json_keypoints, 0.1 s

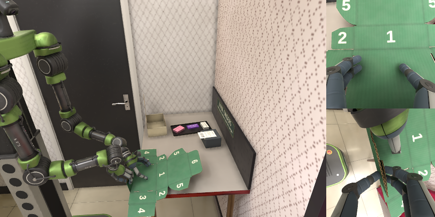R 455 -79 914, 41 19 -89, 91 -15 38, 2, tips 0 -7 142, 12 13 143, -12 11 146. L 550 27 883, 72 0 -70, -9 -99 -9, 85, tips 0 52 146, 12 -50 147, -12 -50 147. Base. Camera 693 -974 1797, -2 89 -45, 100 -1 -6
{"right": {"points": [406.2, -101.6, 1021.0, 444.9, -77.3, 909.5, 465.2, -80.7, 918.0], "thumb": [0.0, -7.3, 142.3], "index": [11.5, 13.3, 143.0], "middle": [-11.5, 10.8, 146.3]}, "left": {"points": [463.9, 26.9, 966.3, 545.2, -25.5, 878.0, 554.5, 78.6, 887.2], "thumb": [0.0, 51.6, 145.7], "index": [11.5, -50.5, 146.8], "middle": [-11.5, -50.4, 146.6]}, "base": [0.0, 0.0, 0.000]}

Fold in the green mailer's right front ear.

{"right": {"points": [406.4, -101.7, 1021.8, 446.3, -77.4, 910.8, 464.5, -80.6, 918.4], "thumb": [0.0, -2.4, 140.4], "index": [11.5, 11.3, 141.9], "middle": [-11.5, 3.7, 143.5]}, "left": {"points": [465.1, 24.3, 956.9, 545.7, -26.1, 865.7, 554.9, 81.3, 879.1], "thumb": [0.0, 54.8, 145.8], "index": [11.5, -50.8, 146.7], "middle": [-11.5, -50.8, 146.7]}, "base": [0.2, 0.0, 0.000]}
